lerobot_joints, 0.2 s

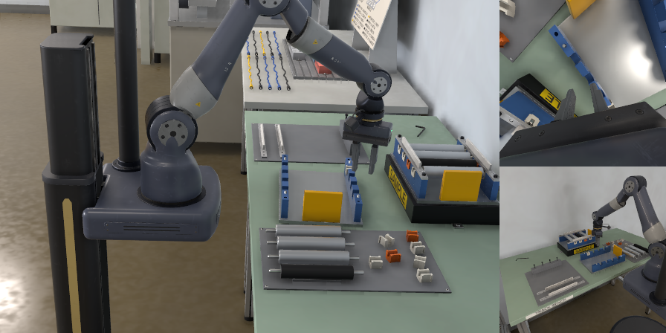R joints -9 39 83 0 58 121, 530 76 98, 0 1 -100, -92 39 0, 30. Torso joints 523. Base. Camera 181 -1448 756, 4 92 -40, 100 -3 4
{"j1.pos": -8.9, "j2.pos": 39.1, "j3.pos": 83.0, "j4.pos": 0.5, "j5.pos": 57.8, "j6.pos": 121.4, "grip.pos": 28, "t1.pos": 523.0, "forward.pos": 0.0, "left.pos": 0.0, "turn_left.pos": 0.0}

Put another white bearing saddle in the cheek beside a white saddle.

{"j1.pos": -2.5, "j2.pos": 39.1, "j3.pos": 82.9, "j4.pos": 0.4, "j5.pos": 57.9, "j6.pos": 125.0, "grip.pos": 28, "t1.pos": 523.0, "forward.pos": 0.0, "left.pos": -0.1, "turn_left.pos": 0.0}
